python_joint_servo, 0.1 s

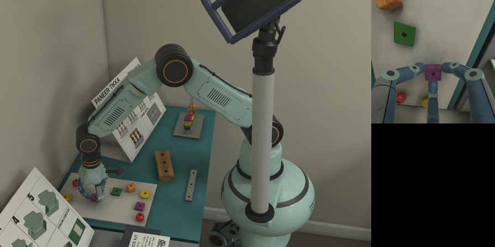R joints -33 39 91 -6 42 -47, 443 306 44, 0 1 -100, 9 100 1, 32, tips 0 -25 147, 21 12 147, -20 11 146. Torso joints 269. Base. Camera -152 996 978, 30 -76 -58, -92 -39 4
arm.servo_j([-0.581, 0.689, 1.589, -0.113, 0.739, -0.823])
arm.gripper.move(0.032)
arm.move_thumb(0.000, -0.025, 0.147)
arm.move_index(0.021, 0.012, 0.147)
arm.move_middle(-0.020, 0.011, 0.146)
torso.move(0.269)
base.move(0.000, 0.000, 0.000)

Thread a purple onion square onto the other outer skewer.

arm.servo_j([-0.533, 0.608, 1.686, -0.107, 0.720, -0.861])
arm.gripper.move(0.017)
arm.move_thumb(0.000, -0.018, 0.144)
arm.move_index(0.012, 0.007, 0.143)
arm.move_middle(-0.012, 0.007, 0.143)
